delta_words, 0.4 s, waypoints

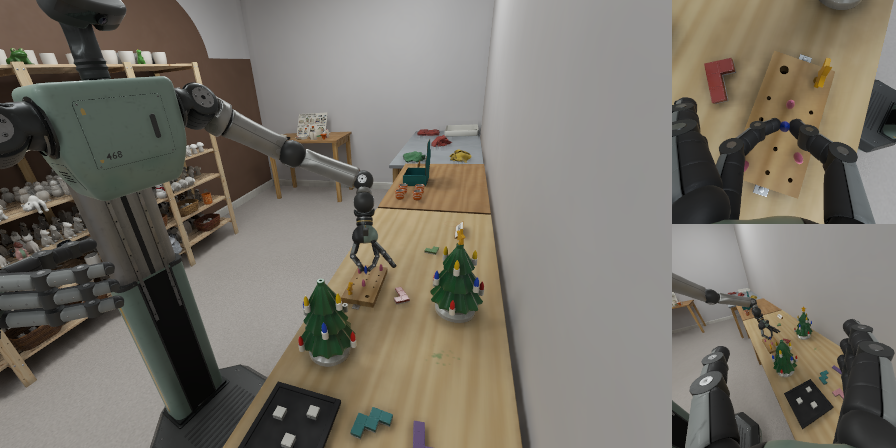R -339 195 352, 72 11 69, 69 3 -73, 126, tips 0 -75 145, 23 74 147, 0 74 147, -23 74 147. L 51 616 942, -6 84 -55, -99 0 10, 8, tips 0 14 144, 23 -96 135, 0 -11 146, -23 -96 135. Base. Camera 688, -4 42 91, 100 9 0

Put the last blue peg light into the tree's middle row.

R right 0 L left 10 up 47 near 65 cw 10 close 8t500491497i500509505m500513495r500507505 B500500500
